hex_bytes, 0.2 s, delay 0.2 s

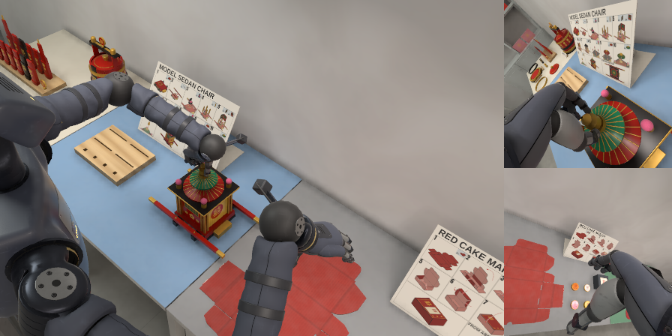R 168 803 510, 0 100 0, 89 0 45, 96, tips 15 -12 123, 21 106 124, 4 106 125, -13 107 122, -28 104 102. L -94 1095 1016, 0 100 1, 48 1 -88, 18, tips 15 -24 124, 15 -70 126, 7 -44 74, -10 -40 66, -21 -39 59. Camera 1353, 4 73 68, 100 -6 0

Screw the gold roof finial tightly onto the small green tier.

8008008008008008000008008008008008008008008008008008008008008008008068058038007FD861E978017F280080D812801800800800800800800800800800
